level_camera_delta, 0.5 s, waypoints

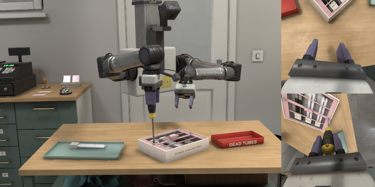R 37 274 1239, 0 100 0, -35 0 -94, 31. L 194 370 1553, -19 76 -62, -96 -1 28, 56. Base. Camera 496, -1 19 98, 100 3 0

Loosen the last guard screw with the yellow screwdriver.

R499503498500376499491 L500500500 B500500500
